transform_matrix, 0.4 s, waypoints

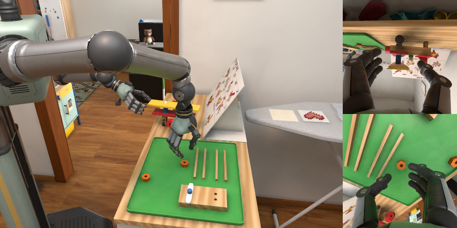R 577 -319 79, 4 2 -100, -98 -19 -4, 38, tips 0 -28 145, 23 27 146, 0 27 146, -23 27 146. L 510 50 106, 71 -49 -51, 57 82 1, 81, tips 0 50 145, 23 -49 147, 0 -49 147, -23 -49 147. Base. Camera 289 -1082 659, 26 84 -47, 95 -30 -1
right matrix: 0.189 -0.981 0.035 0.577 -0.982 -0.189 0.016 -0.319 -0.009 -0.038 -0.999 0.079; gripper: 0.038; thumb: 0.000 -0.028 0.145; index: 0.023 0.027 0.146; middle: 0.000 0.027 0.146; ring: -0.023 0.027 0.146
left matrix: -0.413 0.568 0.712 0.510 0.294 0.823 -0.486 0.050 -0.862 0.008 -0.507 0.106; gripper: 0.081; thumb: 0.000 0.050 0.145; index: 0.023 -0.049 0.147; middle: 0.000 -0.049 0.147; ring: -0.023 -0.049 0.147
base: 0.000 0.000 0.000

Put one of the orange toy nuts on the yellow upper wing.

right matrix: 0.262 -0.965 0.003 0.576 -0.965 -0.262 0.018 -0.320 -0.017 -0.007 -1.000 0.070; gripper: 0.040; thumb: 0.000 -0.030 0.145; index: 0.023 0.028 0.147; middle: 0.000 0.029 0.146; ring: -0.023 0.028 0.147
left matrix: -0.416 0.565 0.712 0.510 0.287 0.825 -0.487 0.050 -0.863 0.002 -0.506 0.107; gripper: 0.082
